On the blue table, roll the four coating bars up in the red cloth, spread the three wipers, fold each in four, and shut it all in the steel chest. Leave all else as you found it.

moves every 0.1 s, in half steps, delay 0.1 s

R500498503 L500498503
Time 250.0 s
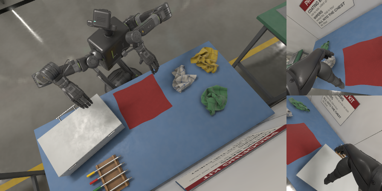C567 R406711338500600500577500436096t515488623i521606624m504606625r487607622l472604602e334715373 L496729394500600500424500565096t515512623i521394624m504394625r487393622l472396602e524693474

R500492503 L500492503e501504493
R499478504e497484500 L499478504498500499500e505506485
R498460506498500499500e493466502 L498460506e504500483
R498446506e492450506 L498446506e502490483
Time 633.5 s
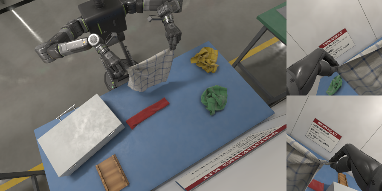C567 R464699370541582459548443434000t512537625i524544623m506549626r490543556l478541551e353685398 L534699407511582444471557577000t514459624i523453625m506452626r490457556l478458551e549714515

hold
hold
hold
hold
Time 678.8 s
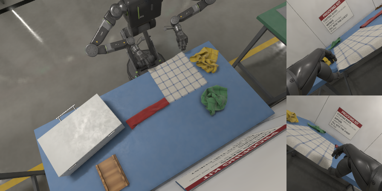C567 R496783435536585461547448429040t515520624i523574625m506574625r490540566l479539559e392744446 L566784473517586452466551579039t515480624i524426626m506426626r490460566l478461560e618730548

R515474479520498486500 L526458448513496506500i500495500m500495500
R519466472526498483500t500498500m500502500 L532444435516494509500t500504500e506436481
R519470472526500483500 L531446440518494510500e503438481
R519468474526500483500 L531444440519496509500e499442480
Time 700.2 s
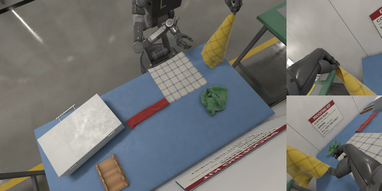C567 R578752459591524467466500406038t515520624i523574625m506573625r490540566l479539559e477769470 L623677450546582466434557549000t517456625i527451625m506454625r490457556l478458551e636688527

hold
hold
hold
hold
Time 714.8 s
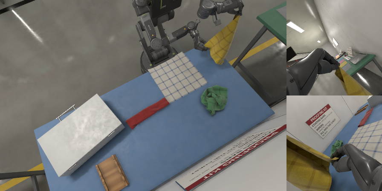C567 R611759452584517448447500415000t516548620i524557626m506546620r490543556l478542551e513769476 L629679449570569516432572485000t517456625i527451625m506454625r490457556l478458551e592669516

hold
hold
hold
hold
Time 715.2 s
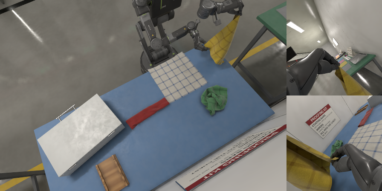C567 R611759452584517448447500415000t516548620i524557626m506546620r490543556l478542551e513769476 L629679449570569516432572485000t517456625i527451625m506454625r490457556l478458551e592669516

hold
hold
hold
hold
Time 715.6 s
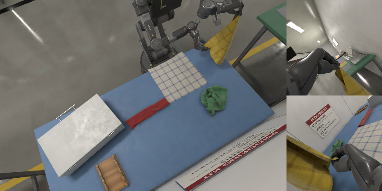C567 R611759452584517448447500415000t516548620i524557626m506546620r490543556l478542551e513769476 L629679449570569516432572485000t517456625i527451625m506454625r490457556l478458551e592669516

hold
hold
hold
hold
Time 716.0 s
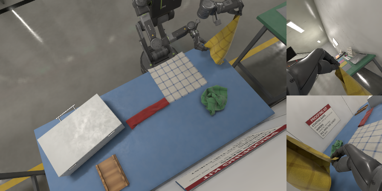C567 R611759452584517448447500415000t516548620i524557626m506546620r490543556l478542551e513769476 L629679449570569516432572485000t517456625i527451625m506454625r490457556l478458551e592669516

hold
hold
hold
hold
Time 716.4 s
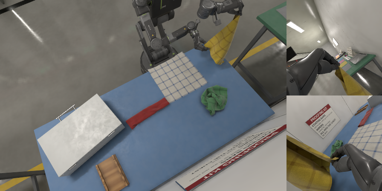C567 R611759452584517448447500415000t516548620i524557626m506546620r490543556l478542551e513769476 L629679449570569516432572485000t517456625i527451625m506454625r490457556l478458551e592669516

hold
hold
R482486490503494505500 L500500506500508500500
R466476478505488512500 L501502508500516500500e539474526
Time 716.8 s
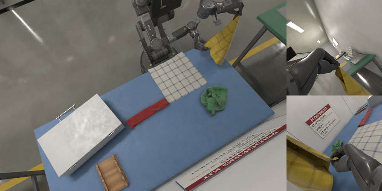C567 R610758451584519449448500414000t516548620i524557626m506546620r490543556l478542551e512769475 L630679449571569514432572487000t517456625i527451625m506454625r490457556l478458551e592668517

R457468473507486514500 L501502511500522500500
R458468475505484512500 L499504510499522502500e556482530
R458468472505484512500 L502504510499522502500e554490526
R458468472507486514500m500496499 L503504508500522500500e547490528
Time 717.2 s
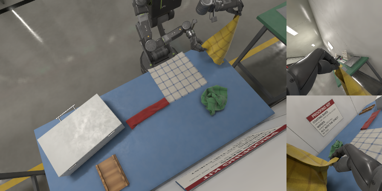C567 R601752446587529460458500409000t517549620i524557626m506546620r490543556l478542551e500764468 L630680450572570503430572497000t517456625i527451625m506454625r490457556l478458551e603663523

R461470474507486514500 L502502510498522499500
R464470477504484514500 L499502510500522500500
R467470480498484514500i497484494m499496498e450464470 L501502508500518500500
R472468481491482516500t501516492 L502504507499516502500
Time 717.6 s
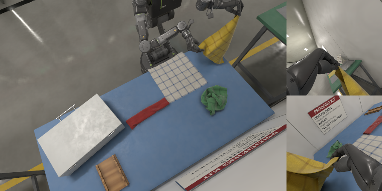C567 R594747441587538470468498405000t517549620i524557626m506546621r490543556l478542551e490758461 L630681451572569492431572508000t517456625i527452625m506454625r490457556l478458551e611660529

R476472482488480516500 L503504505499514502500
R481472486488478516500 L503502505502514501500
R481472486488480516500 L502502507502514501500
R481472486487480518500t502516492 L501502508500516500500
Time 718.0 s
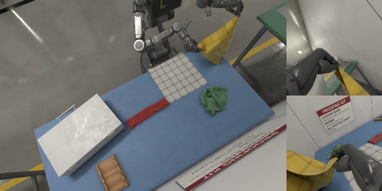C567 R590742438586547479483487402000t517549620i525557626m505546621r490543556l478542551e481751457 L631682451570570485432571515000t517456625i527452625m506454625r490457556l478458551e615659533

R481472486487480518500m500496498 L503502508500516500500
R482470487488478516500 L503502508500514500500
R483472486488478516500 L502502507500514503500
R482472484488480516500 L500502506500516503500
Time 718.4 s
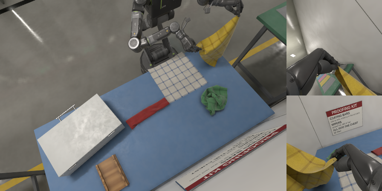C567 R586737435582555487500478403000t517549620i526557626m506546621r490543556l478542551e472742454 L631683452568570478433571522000t517456625i527452625m506454625r490457556l478458551e620658537

R481470486487480518500e464450490 L503502505500516500500
R482470487487480518500e465450491 L503502508500514500500
R483472486487480518500 L503502508500514500500
R483474486488480516500 L502502507500514500500
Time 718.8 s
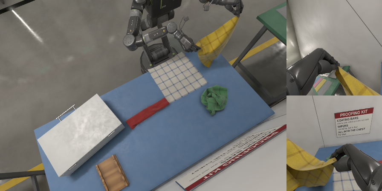C567 R582732431576565493517470406000t517550620i526557626m506546621r490543556l478542551e466733452 L631684452565570471436571529000t517456625i527452625m506454625r490457556l478458551e625658542

R481470486488478516500 L503504505500516500500e517498523
R481466486487480518500 L505504507499516502500
R479460487481488516500 L503506508499520502500e537512527
R478458489475496513500 L505508510499526502500
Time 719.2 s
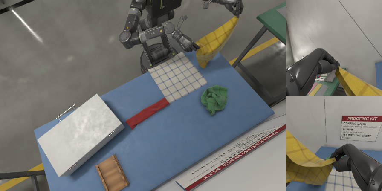C567 R577726428569573496533464413000t517550620i526557626m506546621r490543556l478542551e461725452 L632685453560571463439571536000t517456625i527452625m506454625r490457556l478458551e630659547

R476454488473498513500 L506512511499530502500
R476452488473498513500 L508512512497530503500
R473450485473500513500 L506512511497530503500
R473452485473500513500 L505512510499530502500
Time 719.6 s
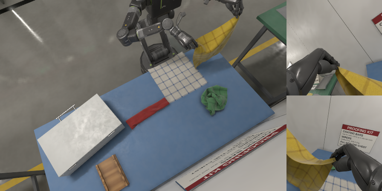C567 R572717424562577482538451421000t517550620i526557626m506546621r490543556l478542551e458719452 L632688454550571450447571547000t516456625i527453625m506454625r490457556l478458551e640663555

R475452486471500512500 L505514510499530502500
R476454488471500512500 L506514508497530503500
R479454490475502510500e490472502 L506514508497530503500e535530546
R482456493478506507500 L505512510499530502500e532530546
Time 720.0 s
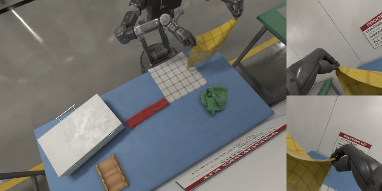C567 R567708421555577467542440432000t517550620i526557626m506546621r490543556l478542551e456714453 L633691454538571440457570557000t516456625i526453625m506454625r490457556l478458551e648670564

R484458494479508506500 L502514510499530502500e530532545
R485458495479508506500 L503514508497530503500e530536542
R485458495479508506500 L503518505497530503500e528538540
R487460494480506504500 L503514505499530502500
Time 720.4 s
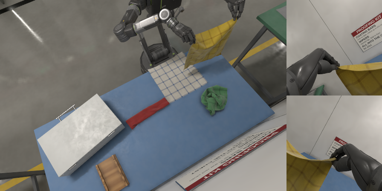C567 R564699418549573453541432439000t517550620i526557626m506546621r490543556l478542551e455710453 L633695455523571433469571564000t516456625i526453625m506454625r490457556l478458551e654676573

R491476498487504502500 L502508507
R494488500 L502500504499508502500
hold
hold
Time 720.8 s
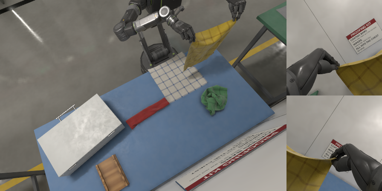C567 R563696418548571448541429442000t517550620i526557626m506546621r490543556l478542551e455709453 L634696456517571431474571566000t516456625i526453625m506454625r490457556l478458551e656680576

R499498502
hold
L497498503
hold
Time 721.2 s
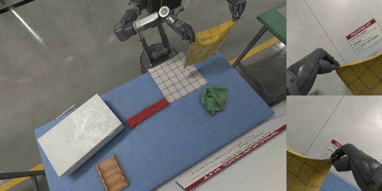C567 R563696418548571448541429442000t517550620i526557626m506546621r490543556l478542551e455709453 L634696456517571431474571566000t516456625i526453625m506454625r490457556l478458551e655680576

hold
hold
hold
hold
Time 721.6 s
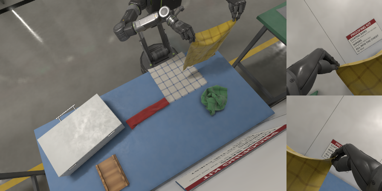C567 R563696418548571448541429442000t517550620i526557626m506546621r490543556l478542551e455709453 L633696456517571431474571566000t516456625i526453625m506454625r490457556l478458551e655680576

hold
hold
hold
hold
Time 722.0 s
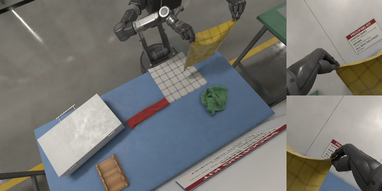C567 R563696418548571448541429442000t517550620i526557626m506546621r490543556l478542551e455709453 L633696456517571431474571566000t516456625i526453625m506454625r490457556l478458551e655680576

hold
hold
hold
hold
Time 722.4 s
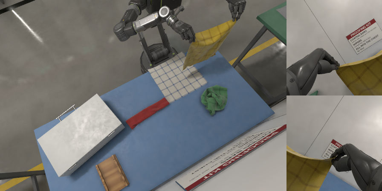C567 R563696418548571448541429442000t517550620i526557626m506546621r490543556l478542551e455709453 L633696456517571431474571566000t516456625i526453625m506454625r490457556l478458551e655680576

hold
hold
hold
hold
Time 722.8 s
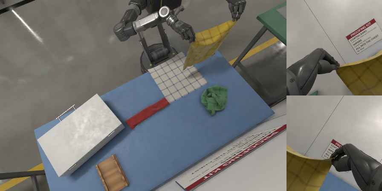C567 R563696418548571448541429442000t517550620i526557626m506546621r490543556l478542551e455709453 L633696456517571431474571566000t516456625i526453625m506454625r490457556l478458551e655680576

hold
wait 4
B502495500
B505487500
B509477500
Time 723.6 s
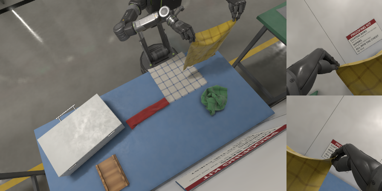C567 R562696417548571447541429442000t517550620i526557626m506546621r490543556l478542551e454709451 L633696455517570431474571566000t516456625i526453625m506454625r490457556l478458551e654680574

B513469500
B517460499
L497498495501500498500 B519453499
B522447499
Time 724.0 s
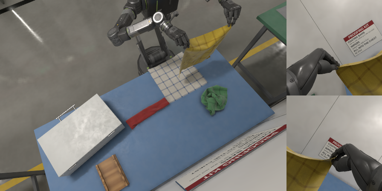C567 R549696402548571448541429442000t517550620i526557626m506546621r490543556l478542551e442709438 L620696440517571431474571566000t516456625i526453625m506454625r490457556l478458551e642679560

B523443500
B525439499
B525437499
B526436499
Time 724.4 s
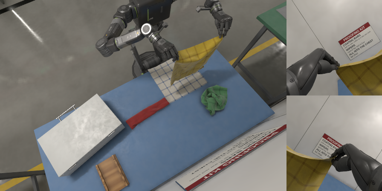C567 R531696381548571448540429442000t517550620i526557626m506546621r490543556l478542551e424709417 L603696419517571431474570566000t516456625i526453625m506454625r490457556l478458551e625679538

B526436500
B525440499
B524442499
B522448499
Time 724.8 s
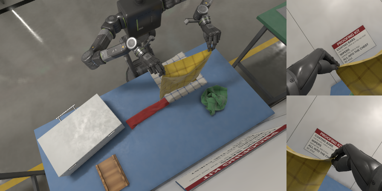C567 R512696358548571448540430442000t517550620i526557626m506546621r490543556l478542551e406709395 L583696396517571431475570566000t516456625i526453625m506454625r490457556l478458551e606679516

B519453500
B516460500
B513468500
B509478499
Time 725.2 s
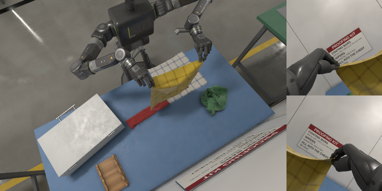C567 R499696344548571448540429442000t517550620i526557626m506546621r490543556l478542551e393709381 L571696381517571431475570566000t516456625i526453625m506454625r490457556l478458551e594680502

B505487499
B504494500
B510495500
B523490500
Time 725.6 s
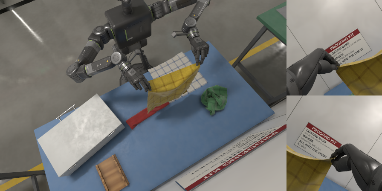C567 R498695341548570447540429442000t517550620i526557626m506546621r490543556l478542551e391709376 L569696379517570431475571566000t516456625i526453625m506454625r490457556l478458551e592680497

L498502490 B537483500
B547477500
B551474499
B549476499
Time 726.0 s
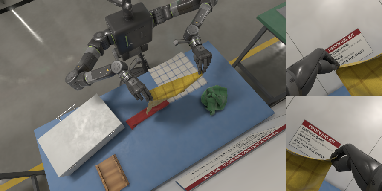C567 R498697318547571448540430441000t517550620i526557626m506546621r490543556l478542551e391709356 L569697356517571431475570567000t516456625i526453625m506454625r490457556l478458551e592679476

B543479499
B531485500
B516492500
hold
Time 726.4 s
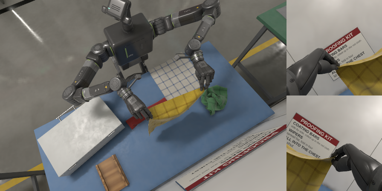C567 R498697302547571448540430441000t517550620i526557626m506546621r490543556l478542551e391709341 L569697340517571431475570567000t516456625i526453625m506454625r490457556l478458551e593679462

hold
hold
hold
hold
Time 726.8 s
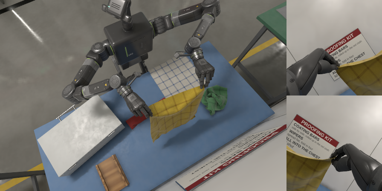C567 R498696305547570447540429442000t517550620i526557626m506546621r490543556l478542551e391709341 L569696343517570431475571566000t516456625i526453625m506454625r490457556l478458551e593679461

hold
hold
hold
hold
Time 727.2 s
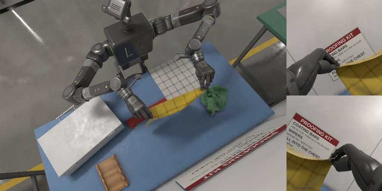C567 R498696304547571447540430441000t517550620i526557626m506546621r490543556l478542551e391709341 L569696341517571431475570566000t516456625i526453625m506454625r490457556l478458551e593679461

R499498502 L500498503
hold
hold
hold
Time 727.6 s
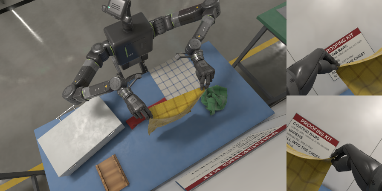C567 R498696304547571447540429442000t517550620i526557626m506546621r490543556l478542551e391709341 L570696341517571431475570566000t516456625i526453625m506454625r490457556l478458551e593680461

hold
R499496504
hold
hold
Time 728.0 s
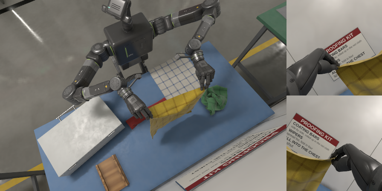C567 R498696304547571447540429442000t517550620i526557626m506546621r490543556l478542551e391709341 L570696341517571431475570566000t516456625i526453625m506454625r490457556l478458551e593679461

hold
hold
hold
hold
